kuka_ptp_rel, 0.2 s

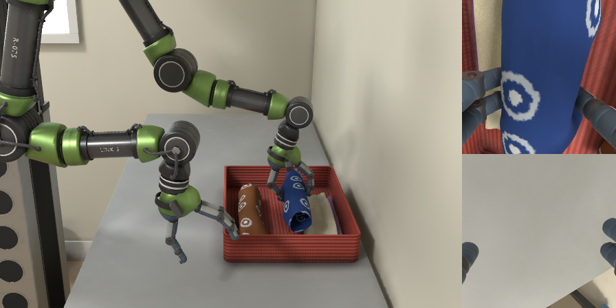R joints 4 -23 117 -1 -104 -5, 364 -237 956, 50 0 -87, 87 1 50, 110, tips 0 -64 146, 12 63 147, -12 63 147. L joints -8 23 56 4 -102 9, 587 148 894, 29 1 -96, -96 -1 -29, 53, tips 0 34 145, 12 -36 147, -12 -36 147. Torso joints 815. Base. Camera 428 -1305 1587, -1 93 -37, 100 1 0

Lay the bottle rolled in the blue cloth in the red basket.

R: GRIP(110.1)
L: PTP_REL {A1 0.10, A2 3.48, A3 -8.55, A4 0.16, A5 3.04, A6 -0.39}
L: GRIP(38.0)
